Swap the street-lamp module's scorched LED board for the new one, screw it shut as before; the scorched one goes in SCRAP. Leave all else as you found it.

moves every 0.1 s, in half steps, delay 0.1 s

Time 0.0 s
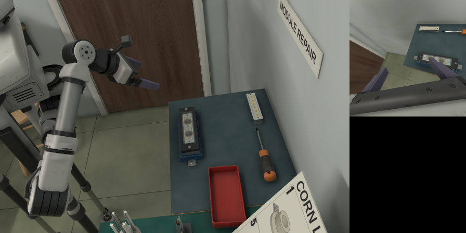C544 R457636437557571542550510414110e397652347

hold
R500496500
R500486500e500486500
R500472500e500472500
R500460500e500460500
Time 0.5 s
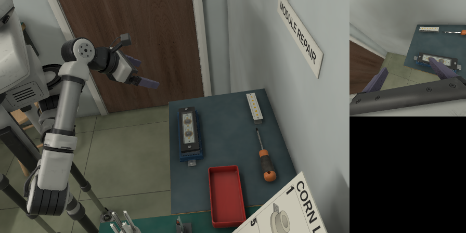C544 R457634437557571542550510414110e397651347

R500452500e502452501
R500452500e500452500
R500456500e500456500
R500460500e500460500
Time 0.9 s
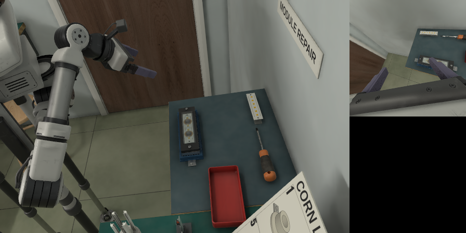C544 R457622437557571542550510414110e397639347

R500460500e500460500
R500460500e500460500
R500462500e500462500
R500464500e500464500
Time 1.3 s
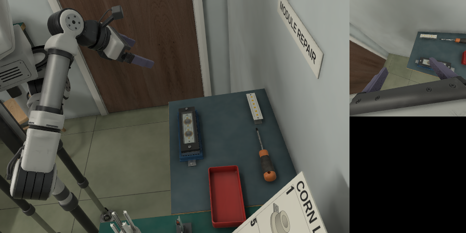C544 R457615437557571542550510414110e397632347

R500464500e501462498
R500458500e500458500
R500456500e501456498
R500460500e500460500
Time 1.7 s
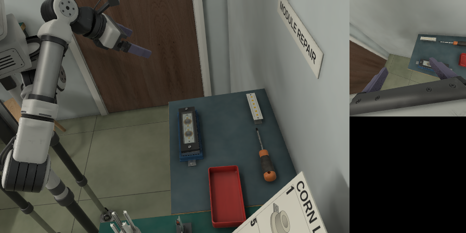C544 R457606437557571542550510414110e397624347

R500470500e498468499
R500480500e497480500
Re498490499
hold
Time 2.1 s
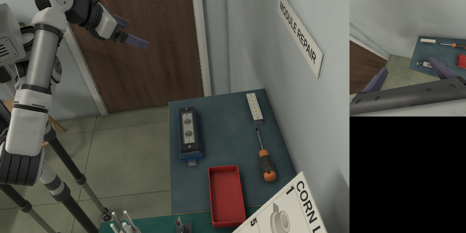C544 R457601437557571542550510414110e397617347

hold
hold
R511508493497496500460
R522520485493492502460
R541534471488488503460
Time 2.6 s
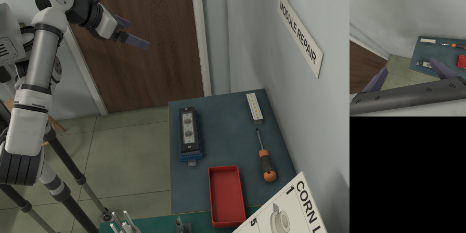C544 R458602436556572542552509415110e398619347

R555546459485482503500
R564556451482478504463
R570560446481476505500
R572562444481476505500
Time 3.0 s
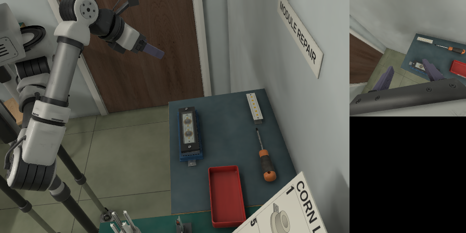C544 R471612427548578541563502422062e401627349

R572562444481476505500
R570560446482474504500
R572560444483474505500
R573560446483474505500
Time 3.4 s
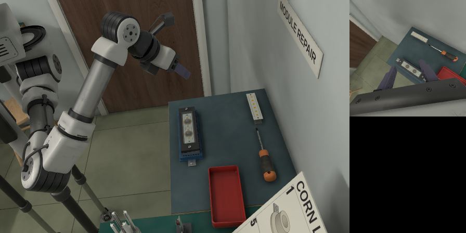C544 R486625415537584538577495436061e407632351

R573560446483474505500
R572560444485472506500
R572560444485472506500
R572560444488472506500
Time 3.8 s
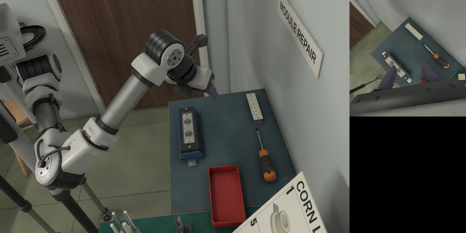C544 R502638404526590535588493454061e415632354

R572560444488472506500
R573558443488472506500
R573558443488472506500
R572558444491470505500
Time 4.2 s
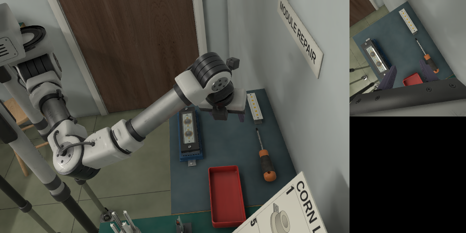C544 R517651392514594532597494474061e427629361

R570558446492470507500
R564554451492474507500
R552548460493480505500
R538536471496486502500
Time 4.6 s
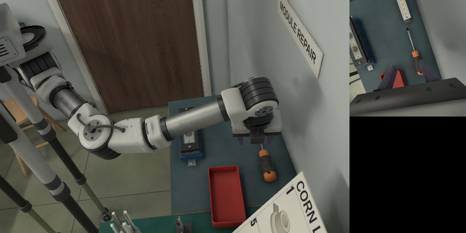C544 R531663382502596529600499495061e443624372

R525526481497490500500
R517516488497494500500
R512510491
hold
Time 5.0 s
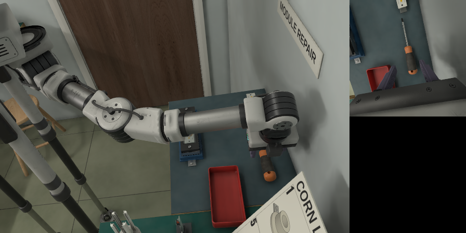C544 R536668378499596528600500502061e449623379

hold
R500500500
hold
hold
hold
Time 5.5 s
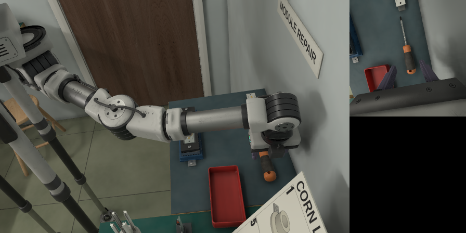C544 R537669378500596528600500502061e449623379

R501526498
R502552497
R504564498500502500500
R504556498500502500495
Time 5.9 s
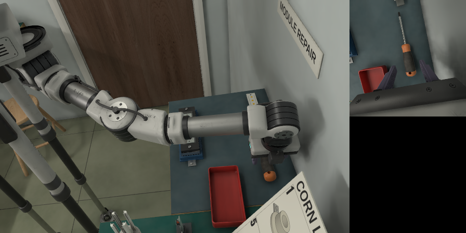C544 R537676377500596528600500501061e449625380

R500542500
R500530500
R500520500
R500514500500500500495
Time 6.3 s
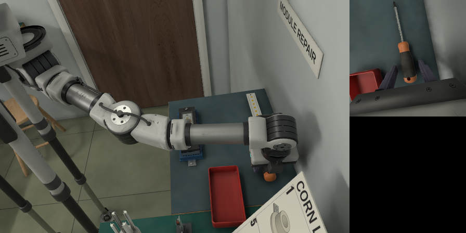C544 R538684377500596528600500501056e449629381

hold
R500502500
R500500500500500500495
hold
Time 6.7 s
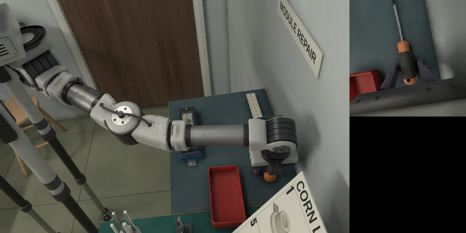C544 R538686377500596528600500501045e449630381

R500500500500500500495
hold
R500500500500500500495
hold
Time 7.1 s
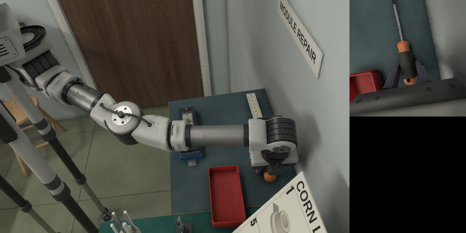C544 R538686377500596528600500501036e449630381

R500500500500500500495
hold
R500500500500500500495
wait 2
R500464500
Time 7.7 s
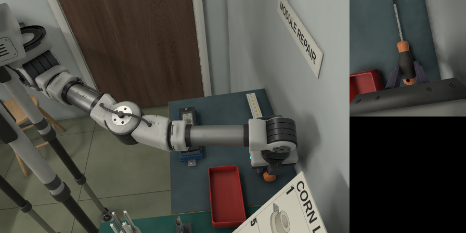C544 R538686377500596528600500501033e449630381

R499430502498500499500
R488416509492498494500
R474420517486494489500
R459428526481490485500
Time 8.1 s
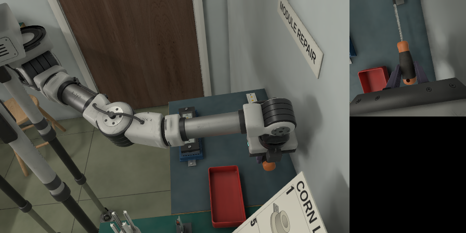C544 R536672378502597523600497502033e446626377

R448440533475488483500e429502439
R439448539470488479500
R433444544466486478500
R427440547463486479500
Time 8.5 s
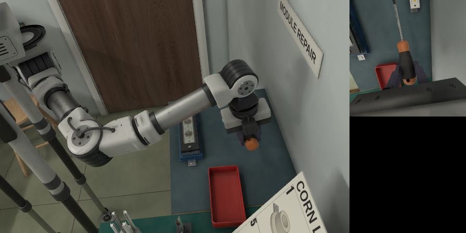C544 R522658387517598500597483514033e428624360

R427438547462486480500
R429440546459484481500
R428438543453482479500e465426483
R431444532442480477500e467400490
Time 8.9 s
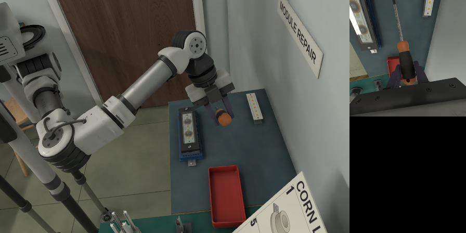C544 R508647395532592477592475529033e420618356

R446462511426480475500e482404501
R465482490413480472500
R480494474406482474500
R487504472412486479500
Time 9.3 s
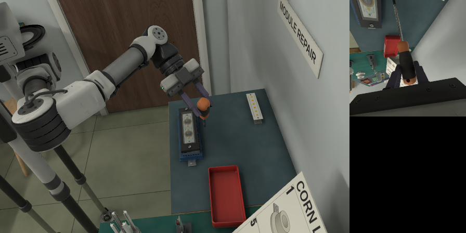C544 R498640395556551435580486558033e418594357

R493520479437492486500e549456541
R497532488463496492500e546472539
R498532493482500496500e533494523
R498526499
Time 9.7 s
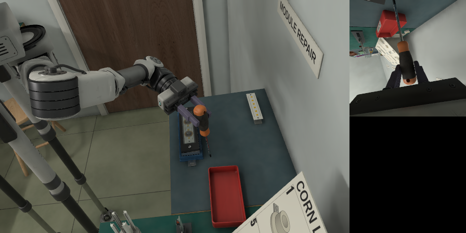C544 R497646392562522425577500563033e427588365

R500514500
hold
hold
R501508498508500506500
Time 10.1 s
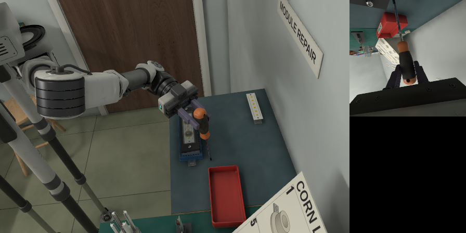C544 R497647392561522424578500563033e428589365

R501510498516500512500
R498512499525500520500
R498512499529500525500
R498512499532500528500
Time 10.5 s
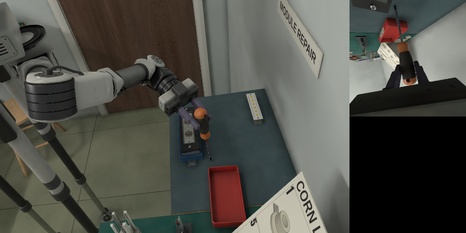C544 R497647392558538428578499563034e422587362

R499512502532500528500e462504478
R499512502532500528500e465510477
R499512502532500528500e468512480
R497512500532500528500e471512482
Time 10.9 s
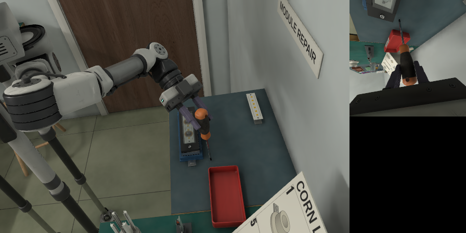C544 R497648392549562439578499563034e415588358

R496510502532498528500e476512486
R496510502532500528500e481518485
R497510500532500528500
R497510500532500528500
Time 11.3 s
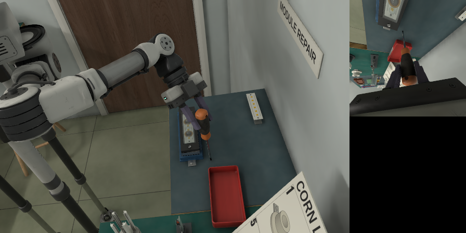C544 R496649392537581455578499563034e411591355

R498510503532500528500
R498512503532500528500
R498512503533498529500
R495512503533498529500
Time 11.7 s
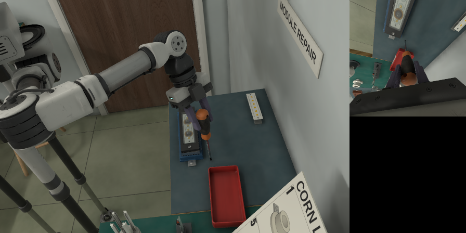C544 R496649393521594474578499563034e410595354

R496512502532500528500
R496512502525500523500
R499512502519500518500
R499512502511500511500
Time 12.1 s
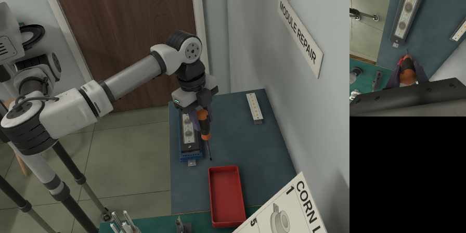C544 R496649393508599490578500563034e412598354

hold
R498512499503498502500
hold
hold
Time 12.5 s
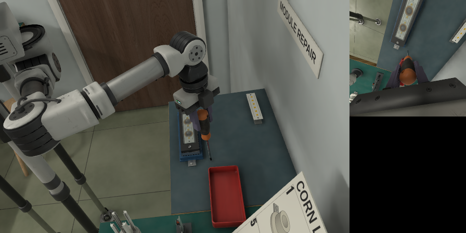C544 R496649393506600494577499563033e412599354

R500478500503520502490
R500442500504540501500
R502414501504562498500
R497414500505578497500
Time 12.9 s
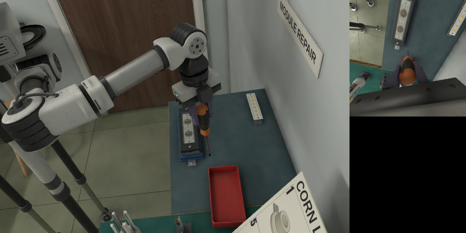C544 R496639393504600495592498540033e413593355

R493444502505594497500
R489476504505604497500
R485494506505608497500
R484498508505608497500
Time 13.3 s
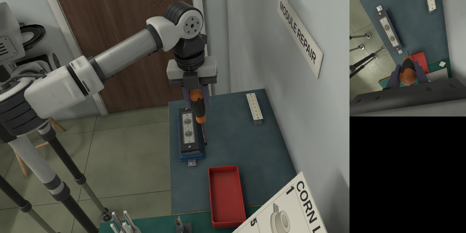C544 R494631394503600496597496478033e411587357

R482500506504608498500
R484500508504610498500e490498497
R484500508504610498500e490500497
R485500506504610498500e492508494
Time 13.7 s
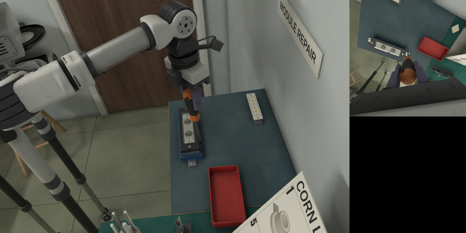C544 R490631395503600497551496414033e408583357

R483498505503610500500e490500497
R485500506503610500500e492502497
R486500504503610500500e491502495
R486500504503610500500e490496497
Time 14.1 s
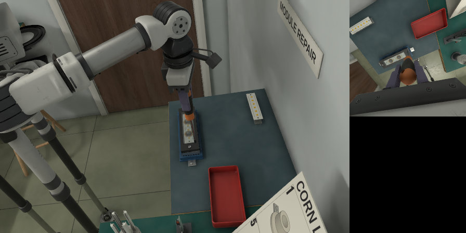C544 R487631396502600498473499404033e406583356

R483500505503610500500e490502497
R483500505502606501500e488496499
R488506503502596501500e491498498
R493512499502582501500e497510495
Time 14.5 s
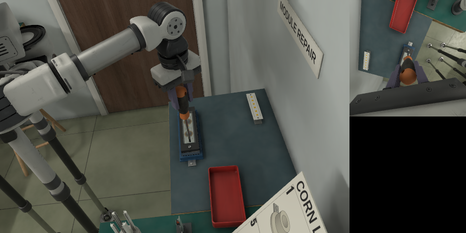C544 R483632397501600499409500458033e403583355

R497518500502562501500e499514494
R500516500500542500500
R500512500500526500500
R500506500500516500500
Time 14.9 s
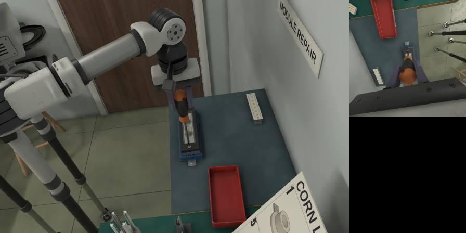C544 R483635397500600500400500490033e403584355

R500502500500508500500
hold
R500500500
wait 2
R502504501
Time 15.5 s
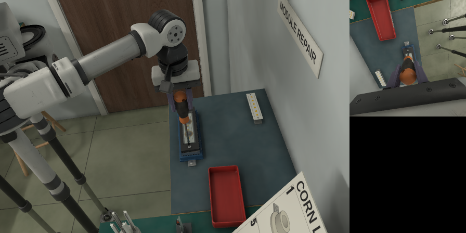C544 R483636397500600500400500495033e403584355

R502508501
R502510501
R500510503
R499510502
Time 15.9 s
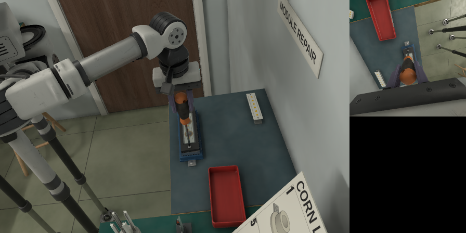C544 R483638397500600500400500495033e403585355

R500510500
hold
hold
hold
R500506500500494500500
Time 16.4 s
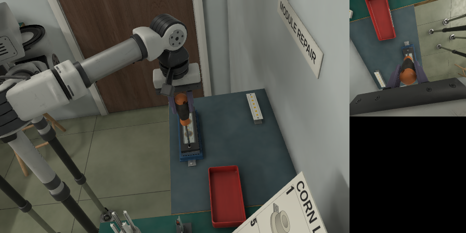C544 R483638398500600500400500495033e403585355

R500506500500456500500
R499506502500414500500
R499506502500392500500
R497506500500388500500
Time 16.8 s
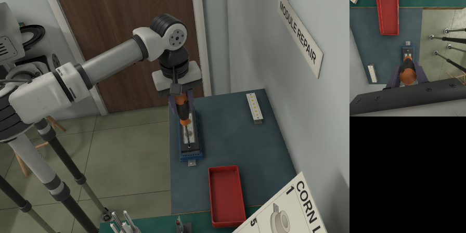C544 R483638398500600500410500456033e404589353

R497506500500388500500
R498506499502388501500e507542491
R498506499502388501500
R497504498502388501500e497504498
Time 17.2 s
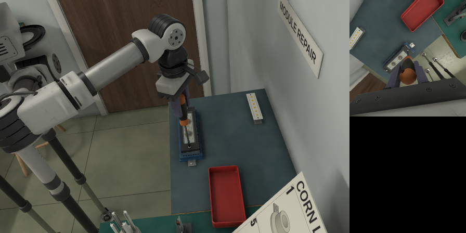C544 R483638398500600500471500404033e406597352

R497504498500388500500
R497504498500388500500e501510498
R500504497499388502500e499494502
R500504497500390503500
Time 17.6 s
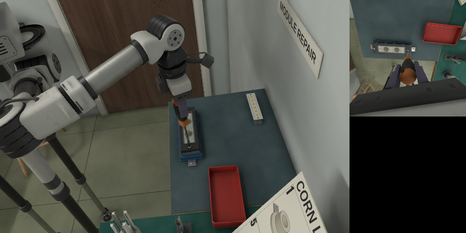C544 R482638397501600500550499414033e405596352

R498504496500390500500e501510498
R500504497500388500500e497496500
R501504496500388500500
R501504496499388502500e500498500
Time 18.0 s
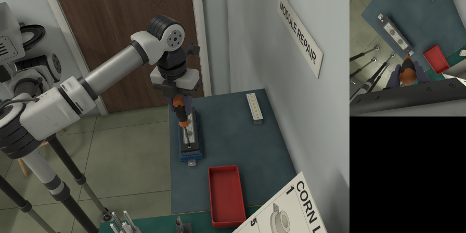C544 R482638397501600500595499467033e405596351

R502504497499388502500e497490500
R502504497500388500500
R502504497500388500500e504504501
R502504497500388500500e503496502
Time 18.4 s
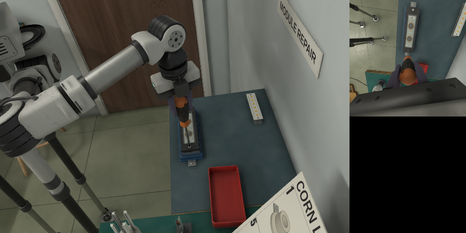C544 R483638397500600500583499556033e405597351

R503504500500390500500
R503504500498396499500e504504501
R503504500498434499500
R501504498500474500500
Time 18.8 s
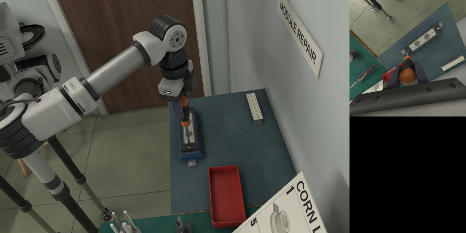C544 R483638397500600500528500596033e406597352

hold
hold
R500494500
R499486502498508499500
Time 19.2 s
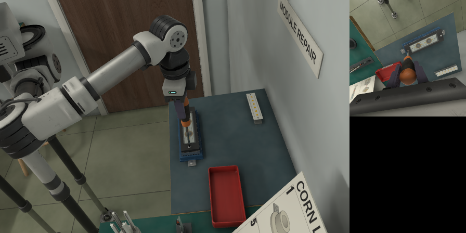C544 R483638397500600501517499599033e406597352

R497486500498548499500
R497494500500592500500e489462507
R498498499500614500500
R498498499500618500500
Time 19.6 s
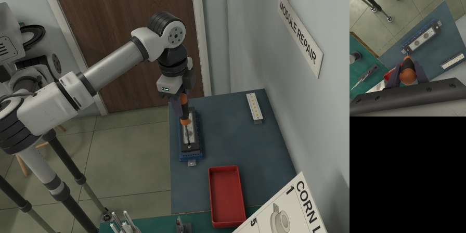C544 R483636397500600500549500587033e405593352

R497500500500616500500
R499500502500616500500
R499500502500618500500e498488503
R499498502500618500500e500500500
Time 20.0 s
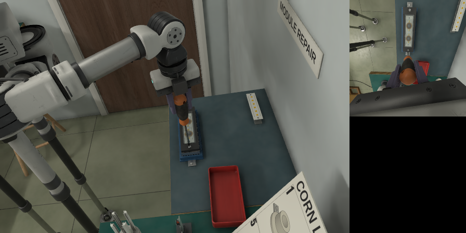C544 R483636397500600500598500519033e402585354

R499500502500618500500e501506498
R500498503500618500500
R500498503500616500500e503502500
R502500501500616500500
